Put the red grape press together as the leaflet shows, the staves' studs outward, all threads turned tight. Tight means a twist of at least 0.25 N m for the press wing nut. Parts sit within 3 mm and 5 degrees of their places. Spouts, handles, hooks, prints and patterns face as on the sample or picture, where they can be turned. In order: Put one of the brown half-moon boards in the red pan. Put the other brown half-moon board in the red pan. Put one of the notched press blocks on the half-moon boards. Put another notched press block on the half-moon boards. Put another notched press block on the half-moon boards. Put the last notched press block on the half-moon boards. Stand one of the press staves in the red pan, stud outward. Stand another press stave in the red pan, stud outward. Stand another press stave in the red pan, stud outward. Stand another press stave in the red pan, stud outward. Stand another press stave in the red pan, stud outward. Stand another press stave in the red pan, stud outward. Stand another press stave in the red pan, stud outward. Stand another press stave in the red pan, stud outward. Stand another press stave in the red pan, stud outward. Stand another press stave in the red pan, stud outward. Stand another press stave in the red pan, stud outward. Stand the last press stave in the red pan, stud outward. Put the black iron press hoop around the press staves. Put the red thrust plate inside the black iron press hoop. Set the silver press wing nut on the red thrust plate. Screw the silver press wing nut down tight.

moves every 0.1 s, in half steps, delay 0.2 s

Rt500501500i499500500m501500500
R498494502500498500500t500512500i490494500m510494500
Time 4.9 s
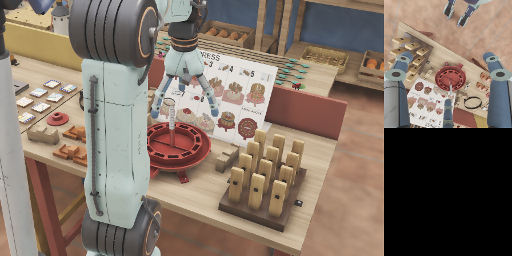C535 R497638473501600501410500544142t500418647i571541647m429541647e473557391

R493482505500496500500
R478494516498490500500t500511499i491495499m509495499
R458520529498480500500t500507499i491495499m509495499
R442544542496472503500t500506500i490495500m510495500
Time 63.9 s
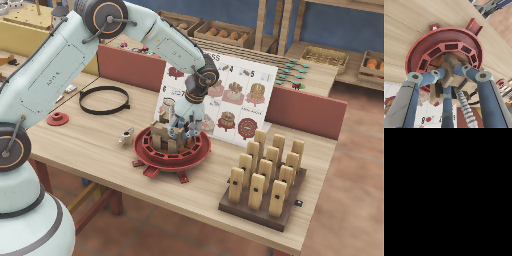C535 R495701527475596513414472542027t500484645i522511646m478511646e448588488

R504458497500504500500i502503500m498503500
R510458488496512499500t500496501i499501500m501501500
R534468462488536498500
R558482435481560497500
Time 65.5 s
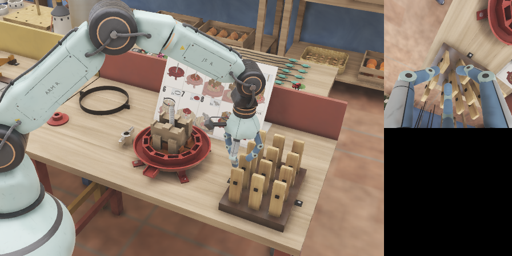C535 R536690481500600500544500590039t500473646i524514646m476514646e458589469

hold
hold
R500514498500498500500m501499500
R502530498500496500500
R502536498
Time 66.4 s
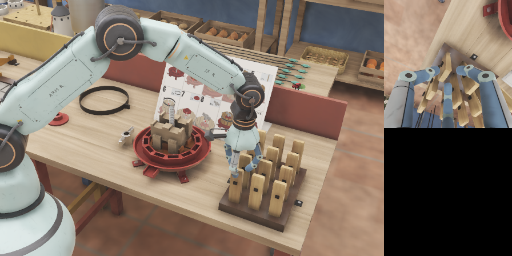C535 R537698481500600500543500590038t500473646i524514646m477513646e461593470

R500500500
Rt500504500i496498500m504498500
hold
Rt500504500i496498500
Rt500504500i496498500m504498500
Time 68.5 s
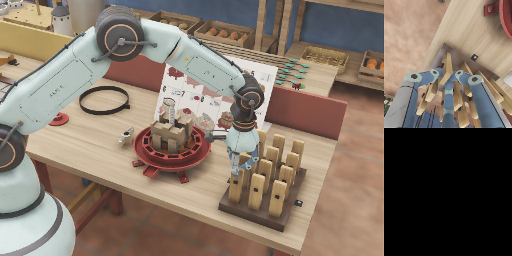C535 R536699481500600500543500590007t500482646i505506644m494506643e461593470

R496414503502502500500t500522489i484483486
R484400511502508500500
R465398520500518502500
R438416539500534502500t500523487i485482486m514485488
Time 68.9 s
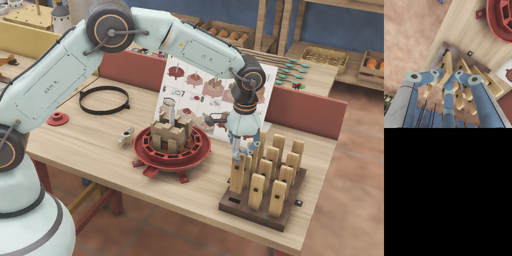C535 R536683482501600501544499590007t500482646i505506644m494506643e457587469

R412442557500548502500
R398464566498556502500
R396476568498560502500
R399482572500560502500i486482486m513485489
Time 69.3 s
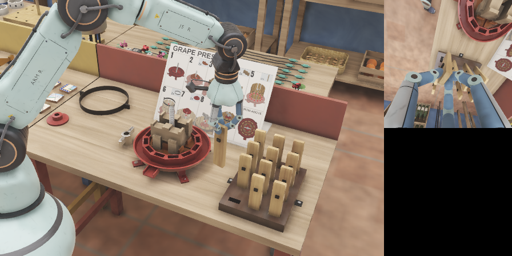C535 R521667491501600501567499574007t500481646i505505644m493505643e443576471

R404484577503558504500
R407484585501560504500i487481487
R411482588501560504500
R417482595501560504500
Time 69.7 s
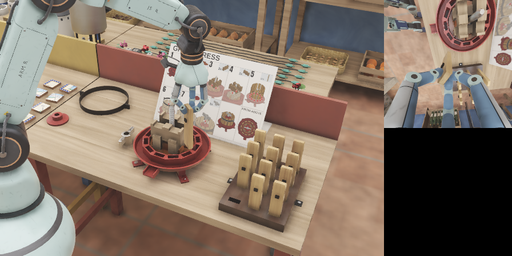C535 R500663507500600501592499538007t500481646i505505644m493505643e427568473

R423484598500558502500t500524486m511485489
R428488599500558502500
R433494596500556502500i488481487m511485490
R445514584501548504500
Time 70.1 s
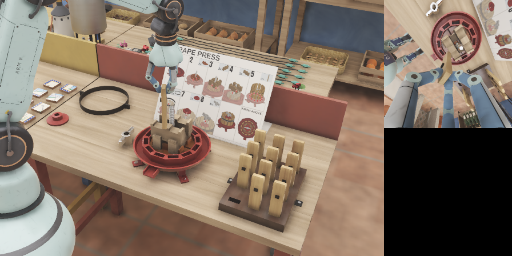C535 R482659528500600501600500494007t500481646i505505644m493505644e418565477

R455536570503540504500
R470552550502528502500i489480487m510485490
R481560530500516500500
R490558514500508500500
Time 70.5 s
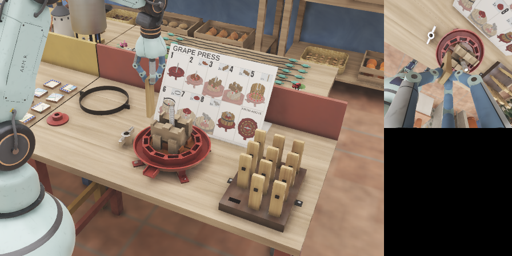C535 R470663545499600502592502462007t500481646i505505644m493505644e417567483

R495556507t500525485i490480488m509485491
R500546502
R500538500
R500522500i491480488m508485491
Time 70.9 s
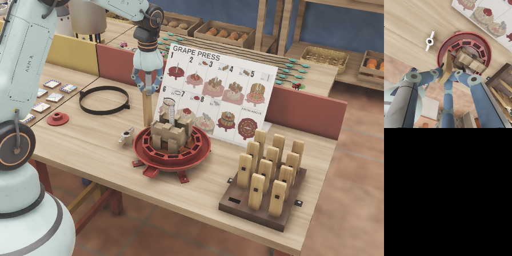C535 R468676548499600501590502457007t500481646i505505644m493505644e419570489

R500508500
hold
Ri491480489m507484492
hold
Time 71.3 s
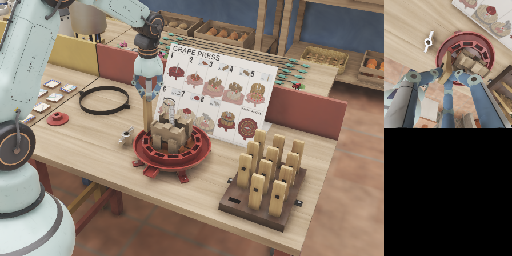C535 R468680548499600501590502457007t500481646i505505644m493505644e421572491

hold
hold
R502504500
R504510499498498498500
R504524499496498499500
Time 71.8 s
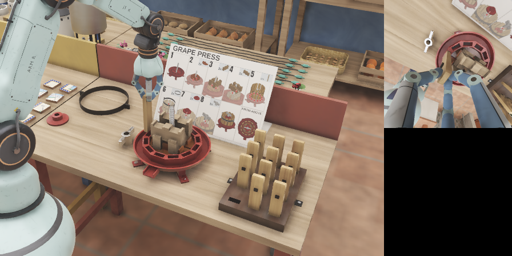C535 R469680548499600502590502457007t500481646i505504644m493504644e421572491

R500534500
R500538500
R500536500
R500522500t500526484i492481489m506484492
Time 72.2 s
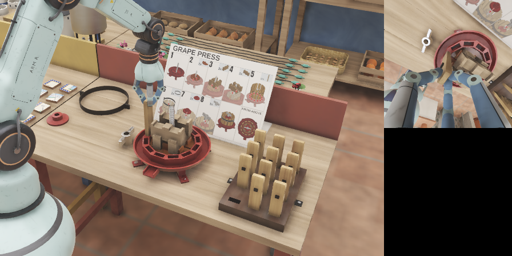C535 R469686548499600500591501458007t500480646i505504644m493504644e422574493

hold
hold
hold
R498500500t500514493i494493495m504494496
R498502500t500500501i499500500m501500500
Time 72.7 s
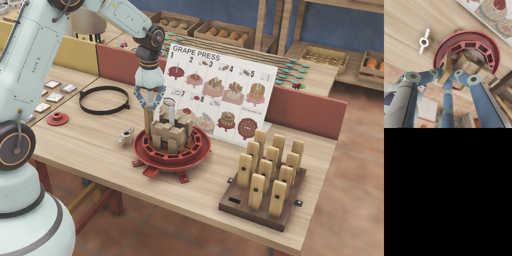C535 R469690548499600500591501458007t500480646i505504644m493504644e424575495

R500502500t500498500i502501500m498501500
R500498500t500496500i504501500m496502500
R500482500t500491499i515507501m488506501
R500460500t500490500i519509501m487507502
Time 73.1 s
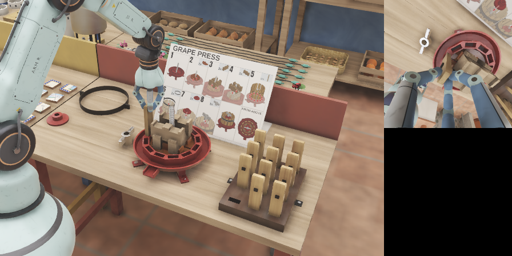C535 R469690548499600500591501458011t500478647i506506645m491506644e424575495

R504436497500498500500t500494500i514507502m489506502
R512424490500492500500t500502500
R545446468500474500500t500504500m497502501
R580480446500454500500
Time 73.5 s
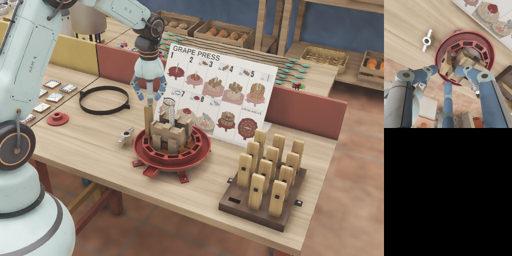C535 R470680548499600500591501459038t500469646i522513646m479512646e421573492

R597506437502444500500
R598520435502442500500m499500500
R598524433500440500500m499500500
R596524433500442498500
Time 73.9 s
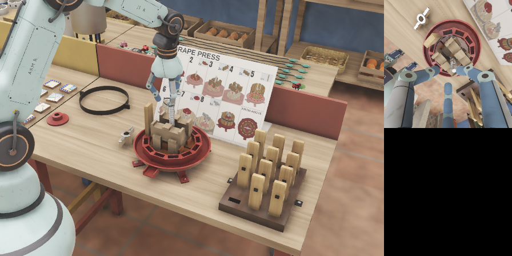C535 R487676536499600500600501492038t500473646i523514646m477513647e425572487

R600526432500440498500
R600524432500440498500
R598524435502442498500
R598524433502440498500
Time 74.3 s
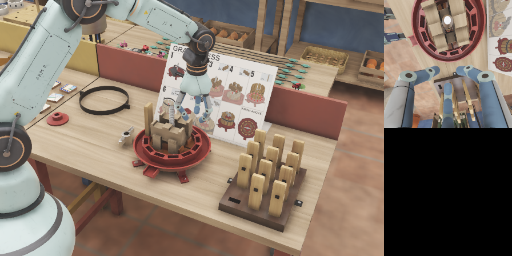C535 R508681521499600500593501536038t500473646i523514646m477513647e438578485

R600524432500440498500
R598524433500442498500
R595526437500444498500
R582526446499450496500
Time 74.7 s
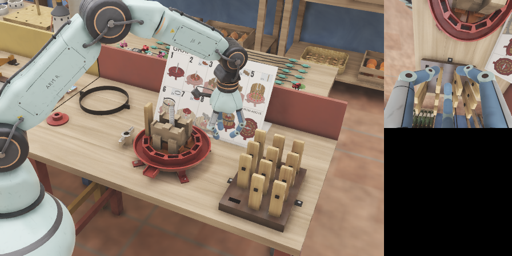C535 R532687504499600500565500576038t500473646i523514646m477513647e456590479

R551534465499468496500
R522542486500486498500
R506542499
R500534502
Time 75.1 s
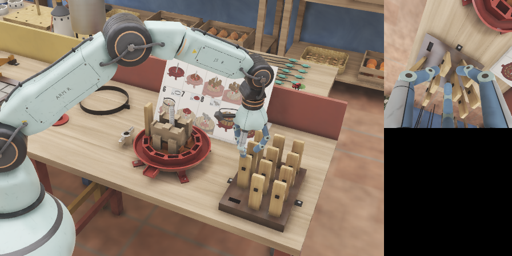C535 R544693496500600500545500589038t500473646i523514646m477513647e464599476

R498520500
hold
hold
hold
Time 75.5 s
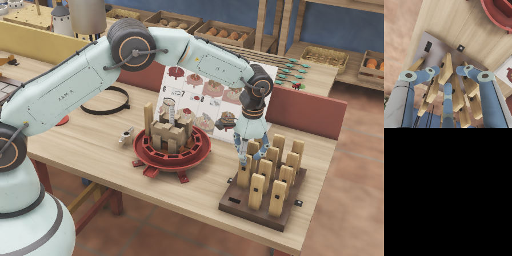C535 R544699496501600500544500590038t500473646i523514646m477513647e466602477

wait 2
Rt500504500i496497500m504498500
hold
Rt500504500m504498500
Rt500504500i496497500m504497500
Rt500504500i496498500m504497500
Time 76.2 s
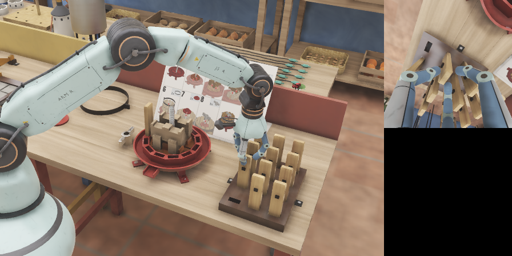C535 R544699496501600500544500590033t500476646i521512647m479512647e466602477

Rt500504500i496498500m504497500
Rt500504500i496498500m505498500
Rt500504500i496497500m505498500
Rt500499500i496497500m502499500
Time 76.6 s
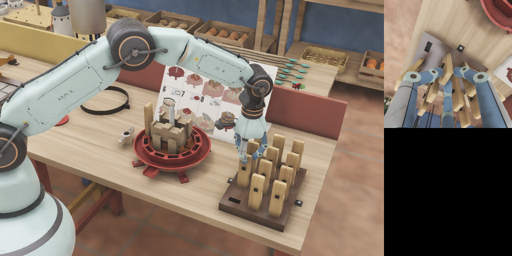C535 R544699496501600500544500590022t500480646i516510647m484509647e466602477

Rt500499500i495497500m500500499
Ri495496499
Ri494496500m499500500
Rt500502499i498498499m500499500
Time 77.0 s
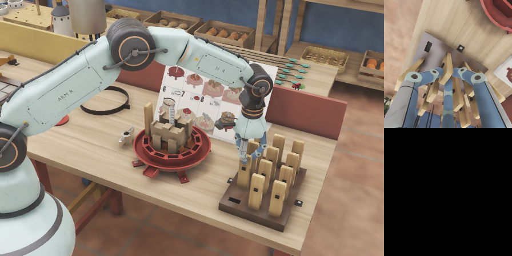C535 R544699496501600500544500590019t500480647i513508647m486509647e466602477

Rt500510496i489493493m511493495
Rt500519491i480488485m521488487
Rt500524487i475484479m525485481
R500490500i481484483m518487486
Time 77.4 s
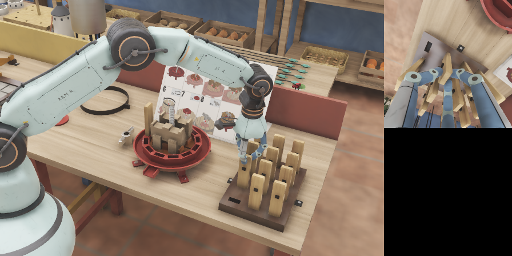C535 R544699496501600500544500590015t500480647i509507647m487508646e466602477

R500472500t500523487i482483484m517486487
R500448500m516486487
R500426500t500522488
R495408505502506500500i483482485
